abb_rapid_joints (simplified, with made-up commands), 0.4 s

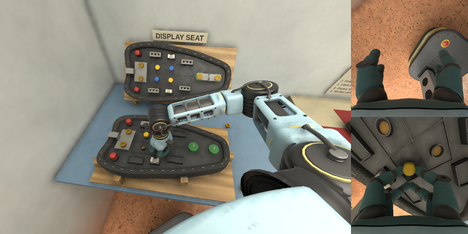R joints 69 43 -92 112 -112 80 -42, 397 -126 883, 1 1 -100, 39 -92 0, 17, tips 19 -17 129, 19 16 130, -19 5 127, -19 -5 127. L joints -21 28 -41 51 -162 18 -30, 63 318 484, 0 0 -100, 48 -88 0, 112, tips 19 66 131, 19 -66 131, -19 -66 131, -19 66 131. Torso joints 756. Base. Head -29 50. Camera 118 -36 1453, 56 -31 -77, -48 -88 0
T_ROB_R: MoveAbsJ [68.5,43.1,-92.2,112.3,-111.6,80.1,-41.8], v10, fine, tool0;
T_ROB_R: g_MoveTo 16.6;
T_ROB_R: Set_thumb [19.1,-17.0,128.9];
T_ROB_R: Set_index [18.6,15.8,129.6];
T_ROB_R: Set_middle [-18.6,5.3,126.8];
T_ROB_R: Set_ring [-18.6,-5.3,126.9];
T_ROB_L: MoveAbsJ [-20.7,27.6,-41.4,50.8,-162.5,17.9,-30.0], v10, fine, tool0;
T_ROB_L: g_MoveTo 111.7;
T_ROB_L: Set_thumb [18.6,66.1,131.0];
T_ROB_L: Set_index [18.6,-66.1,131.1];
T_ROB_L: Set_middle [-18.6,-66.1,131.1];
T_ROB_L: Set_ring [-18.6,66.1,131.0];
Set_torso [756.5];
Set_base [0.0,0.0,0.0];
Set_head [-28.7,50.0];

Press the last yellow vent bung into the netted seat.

T_ROB_R: MoveAbsJ [68.7,42.9,-92.0,111.9,-110.6,80.7,-42.2], v10, fine, tool0;
T_ROB_R: g_MoveTo 25.2;
T_ROB_R: Set_thumb [19.1,-21.5,129.0];
T_ROB_R: Set_index [18.6,20.3,129.7];
T_ROB_R: Set_middle [-18.6,9.8,126.9];
T_ROB_R: Set_ring [-18.6,-9.8,127.1];
T_ROB_L: MoveAbsJ [-20.7,27.7,-41.4,50.9,-162.5,18.0,-30.0], v10, fine, tool0;
Set_base [0.0,0.1,0.0];
